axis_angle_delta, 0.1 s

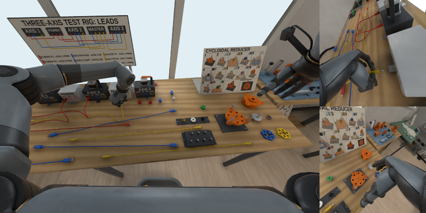R 420 -401 285, -1 25 -97, 41 -88 -23, 96, tips 17 -13 122, 29 106 123, 6 107 125, -18 107 121. L 570 246 38, 21 -11 -97, 44 -88 19, 0, tips 18 -35 108, 25 -55 109, 6 -45 63, -14 -43 56. Base. Camera 126 1 559, 62 0 -78, 1 -100 0

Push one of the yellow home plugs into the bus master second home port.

right position: 0.0 0.0 0.0
left position: 2.1 0.1 -0.3; rotation: -0.08 -0.98 -0.19 0.4; gripper: 0.0; thumb: 0.2 -0.8 -0.3; index: 0.0 0.8 -0.5; middle: 0.0 0.0 0.0; ring: 0.0 0.1 0.1
